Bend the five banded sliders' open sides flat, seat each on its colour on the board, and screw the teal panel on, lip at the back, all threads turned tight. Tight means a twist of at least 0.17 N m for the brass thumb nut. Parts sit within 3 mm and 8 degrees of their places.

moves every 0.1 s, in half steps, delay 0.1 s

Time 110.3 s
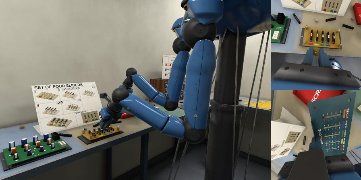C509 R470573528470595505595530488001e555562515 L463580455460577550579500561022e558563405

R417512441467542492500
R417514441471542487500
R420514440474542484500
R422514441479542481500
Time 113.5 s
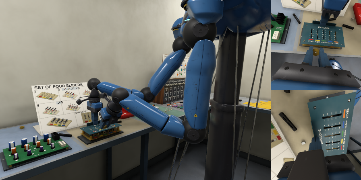C509 R444590486501600499568499427001e520547502 L463580455460577551579500561022e558563405

R500514500
R502510501
hold
hold
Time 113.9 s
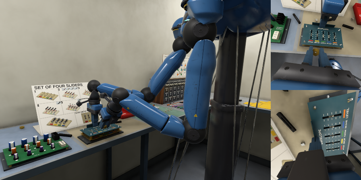C509 R444592486501600499568499427001e521547502 L463580455460577551579500561022e558563405

R500502500500500500519
hold
hold
hold
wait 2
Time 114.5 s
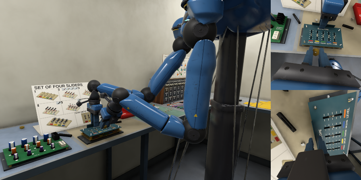C509 R444593487501600499568499427020e521547502 L463580455460577551579500561022e558563405

R500480500499500502500
R500444500499500504500
R509438524506482508522
R526470566519450512500
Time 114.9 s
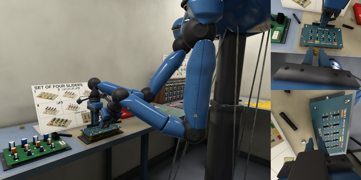C509 R444584488497600501572503431020e521548502 L463580455461577551579500561022e558563405

R538496595526428512500
R542500603526424510500
R542500603524426503500
R542500603523430494500
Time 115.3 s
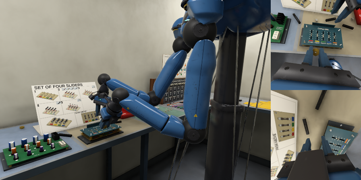C509 R453583510485598514597517482042e535556509 L463580455460577551579500561022e558563405

R541500600522434490500
R543500599521436486500
R545498599520438483500
R544498601518440481500
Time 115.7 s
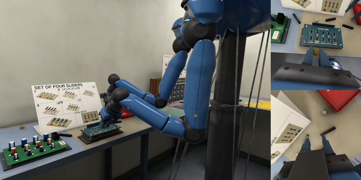C509 R462583530485597521596509526042e544559514 L463580455460577551579500561022e558563405

R542498601517440478500
R543496599517440478500
R544496597517442478500
R546494598517444480500
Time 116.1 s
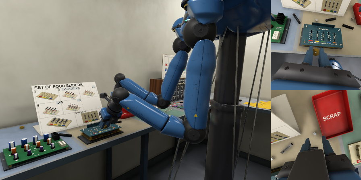C509 R473582555490595528570487570042e548560518 L463580455460577551579500561022e558563405

R547494598515444479500
R546494598513446479500
R546492598513446479500
R546492596513446479500
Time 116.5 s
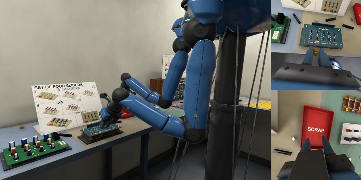C509 R483581576491594533532471590042e552560522 L463580455460577551579500561022e558563405

R548492596511448478500
R548490596511448478500
R548490596511448478500
R549490594509450478500
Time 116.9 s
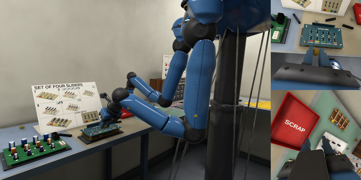C509 R494579598493593537489462592042e552560528 L463580455460577551579500561022e558563405

R549490594509450478500
R549492594509450478500
R549492594509452478500
R549494594507454477500
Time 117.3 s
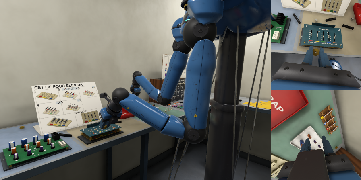C509 R506577619494592540450463578042e552558537 L463580455460577551579500561022e558563405

R547496594504456478500
R549496594504460478500
R549498594504462478500
R549502594504464478500
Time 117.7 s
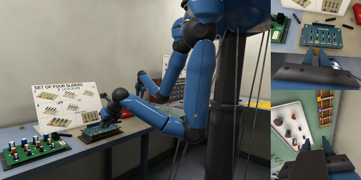C509 R517577640496591541423472557042e552553550 L463580455460577551579500561022e558563405

R549504594503468478500
R549508594501474477500
R549512594500480479500
R549516592500482479500
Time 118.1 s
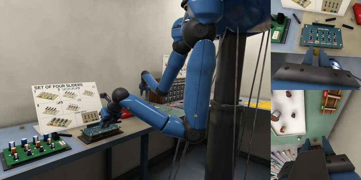C509 R528579661503591541409486539042e552544564 L463580455460577551579500561022e558563405

R547522587500484479500
R541532579500488481500
R526544558500492487500
R511558526500496494500
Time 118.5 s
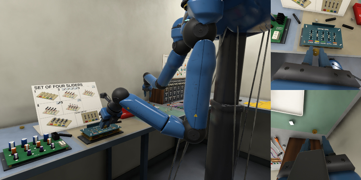C509 R537585677511591540405498531042e552533577 L463580455460577551579500561022e558563405

R500550506
R498524499
hold
hold
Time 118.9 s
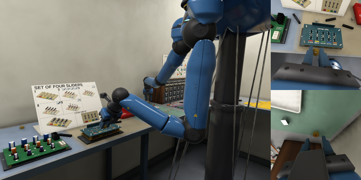C509 R538593679512591540404500529042e552531579 L463580455460577550579500561022e558563405

hold
R500516506
R500530515502500499500
R501532511
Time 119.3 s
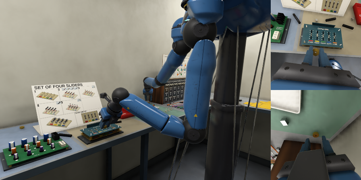C509 R538596680512591540404500530042e552528581 L463580455460577551579500561022e558563405

R499530502
R500518500
hold
hold
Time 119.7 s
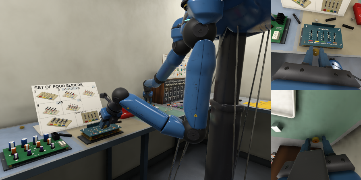C509 R538601681513590541404500529042e551526582 L463580455460577550579500561022e558563405

R500500500500500500460
R500500500498500499460
R500498500500498500460
R500498500500498500466
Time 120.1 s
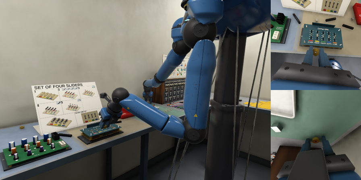C509 R537601681512590541404500529023e551526582 L463580455460577550579500561022e558563405

hold
hold
hold
hold
hold
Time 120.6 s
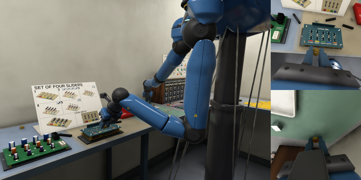C509 R537601681512590541404500529022e551526583 L463580455460577551579500561022e558563405

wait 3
R500496500 L500496500
R500486500e500486500 L500484500e500484500
R500468500e500468500 L500468500e500468500
R500452500e501462498 L500454500e498458499
R501448498e501466496 L502450499e498458501
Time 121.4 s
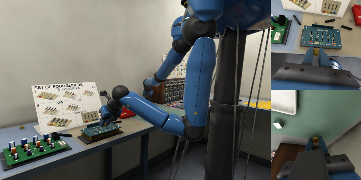C509 R537596681513590541404500529022e551521582 L463575455460577550579500561022e558558405

R501452498e501464496 L501452498e498460501
R500458500e501462498 L500458500e500460500
R500462500e500462500 L500462500e500462500
R500464500e500460500 L500464500e500462500
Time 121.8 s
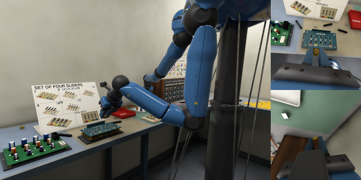C509 R537584681513590541404500529022e551513582 L463564455460577550579500561022e558549405

R500464500e500460500 L500464500e500460500
R502468501e499456504 L500468500e504460499
R502482499e499466504 Le504472499
R500494500 L501496498
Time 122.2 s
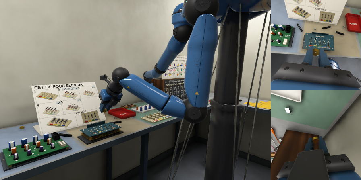C509 R538578681513590541404500529022e551504583 L463558455460577551579500561022e558541405

hold
L500498500
hold
hold
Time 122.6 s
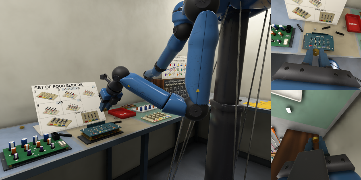C509 R537578681513590541404500529022e551503583 L463558455460577550579500561022e558541405

R495498482499498502500 L490508505500498500500
R490496457499492504500 L474522511500494500500
R485498441497488503500 L464530514500492500500
R481496432498486501500 L457534516500490500500
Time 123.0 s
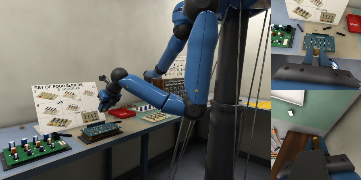C509 R535578673509591540403499524022e553515573 L458562457459577549577500564022e555541406

R478494416495482503500 L447544522500488500500
R476496401493478504500 L440552526502488501500
R471496395493478504500 L436554526501486502500
R471496395491478503500 L438554525500486500500
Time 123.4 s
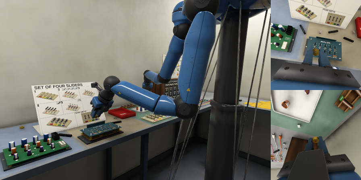C509 R531577655501592538401497511022e556529555 L447572462455577546571500570022e546540409

R471498395491478503500 L446554521500488500500
R469500395489478503500 L457546516500490500500
R470500393486476504500 L479524508
R472500393487476502500
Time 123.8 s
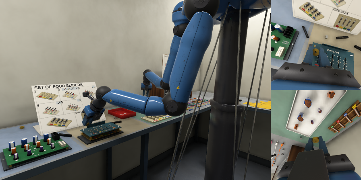C509 R524576632493595531400495494022e559536539 L436583467452577542565500576022e539539412

R471500395489478503500
R469500395489478503500
R469502395491478501500
R469504395491480501500
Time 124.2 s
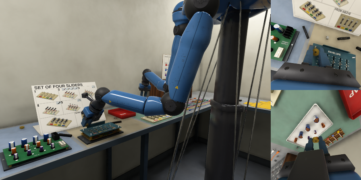C509 R516576605487597521403492475022e563539526 L436583467451577542565500576022e539539412

R471506395493480502500
R473506396493480502500
R474506394494480500500
R473508396496482501500
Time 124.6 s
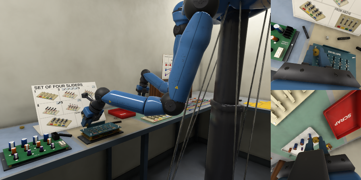C509 R511577585484598515408490463022e569541514 L436583467452577542565500576022e539539412

R471508395498482501500
R471508395498482501500
R473510396498482501500
R473510396498480501500
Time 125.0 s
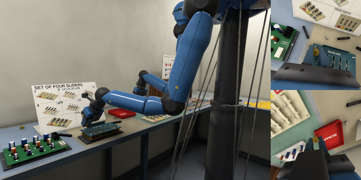C509 R505579561482598511414489451022e578540507 L436583466452577542565500576022e539539412

R471508397499478504500
R471508397501474504500
R471508397503470505500
R469508395503468505500
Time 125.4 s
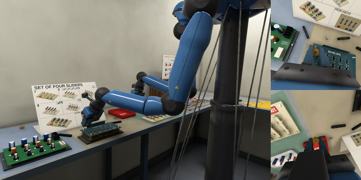C509 R499581538478597509424489435022e586539507 L436583467452577542565500576022e539539412

R469506395505464506500
R469506396506458506500
R467504396508452509500
R465502395511446512500
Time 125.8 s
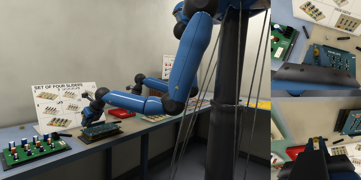C509 R491582513470595506451490413022e587539513 L436583467452577542565500576022e539539412

R465502395512442514500
R467504396512440514500
R468508405513444512500
R474510421510454509500
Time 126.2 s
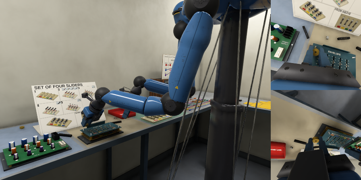C509 R485582493461592501489496401022e583540516 L436583467452577542565500576022e539539412

R484506455505474506500
hold
hold
hold
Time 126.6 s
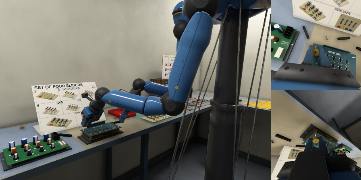C509 R482583485458591498505500400022e581540516 L436583466452577542565500576022e539539412

hold
R484500499 L485500514
R469502499 L471502527501500502500
R473514498 L472516523
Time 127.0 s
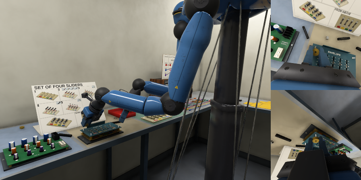C509 R480584485458591498505500400022e578540514 L434583469451576542565500576022e535538414

R488528498 L484528512
R498520499499500502500 L494520505
R502508501 L501506502
L504502499
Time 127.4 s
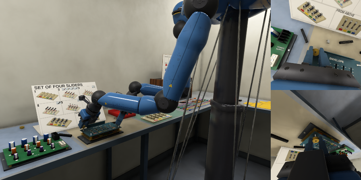C509 R477588485458591498505500400022e577541514 L431587471451576542565500576022e533537415

R502502501 L502504499
R500504500 L500506500
R498506499 L498506499
R500508500 L500508500
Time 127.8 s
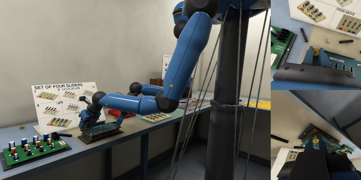C509 R477589485458591498505500400022e577541514 L431588471451576542565500576022e533537415

R500510500 L500508500
L500506500
hold
hold
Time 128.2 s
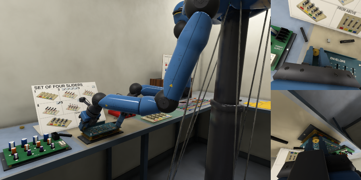C509 R477590485457590498505500400022e577540514 L431589471451576542565500576022e533537415

R498500499
hold
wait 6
R500500500500500500510 L500504500498500499510
R500500500500500500509 L500504500498500499509
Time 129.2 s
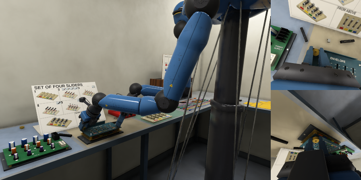C509 R477590485457590498505500400022e577541514 L431589471451576542565501576022e533537415

hold
hold
hold
hold
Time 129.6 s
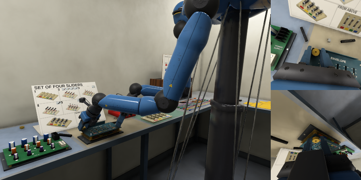C509 R477590485457590498505500400031e577541514 L431590471451576542565501576031e533537415

R500500500501500496500 L502498501499500498500
R502506501501500484500 L502502501488500484500
R502508501501500471500 L500506500477500472500
R502508501502500465500 L498506499473500467500
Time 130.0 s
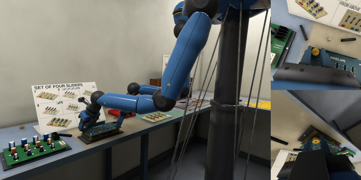C509 R478591485472596498505500400031e571541512 L431591471462587532565500576031e527535418

R502506501503500463500 L501506498471500466500
R502502501502502461500 L503504497471500466500
R504500501501502463469 L505502497471500466500
R504498499501500477500 L503502497469500465500
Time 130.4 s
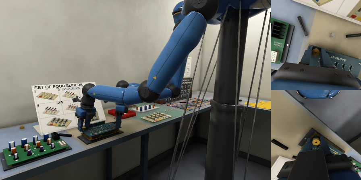C509 R478592485497600499504500400031e557540508 L432592471484598514565500576031e512526427

L503500497471500466469
L504496499484500478500
hold
R500500500
